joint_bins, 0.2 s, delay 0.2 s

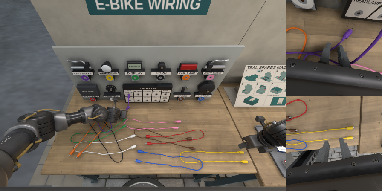R joints 8 77 -30 118 -70 -24 -68, 324 -490 954, 10 1 -99, 10 -99 0, 28. L joints 47 24 -89 77 -19 -46 -83, 591 148 819, 56 -8 -82, -15 -99 0, 20. Torso joints 905. Base. Head 0 52. Camera 126 0 1595, 62 0 -78, 0 -100 0

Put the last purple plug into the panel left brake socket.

128 128 128 128 128 128 128 66 128 128 128 128 128 128 128 65 128 128 128 128 128 128
